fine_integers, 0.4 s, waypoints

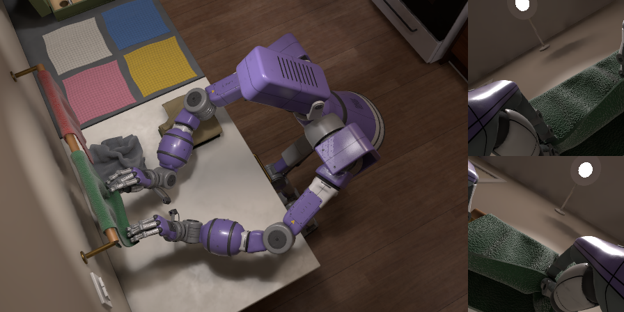R 742 -56 1079, 97 12 22, -22 0 98, 0, tips 21 66 114, 21 81 128, 5 39 121, -12 68 121. L 739 87 1085, 97 -11 21, 21 0 -98, 0, tips 16 -36 125, 22 -52 126, 5 -51 126, -12 -47 122. Base. Camera 647 582 2415, -20 -39 -90, -89 46 0
74176,-5579,107853,9756,11367,13862,0,2150,6590,11363,2098,8065,12820,500,3909,12091,-1236,6841,12148,73941,8679,108457,-9861,11358,-13743,0,1555,-3646,12492,2155,-5158,12604,464,-5070,12603,-1215,-4744,12198,0,0,0

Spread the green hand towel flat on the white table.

70920,-5640,108255,10457,11993,13545,0,1986,7736,10477,2038,7283,12790,491,3492,11826,-1274,6942,12155,70403,8613,110725,-10482,12030,-13477,0,2113,-7896,10104,1794,-2454,11182,505,-3686,11835,-1214,-4763,12196,-4,-4,0
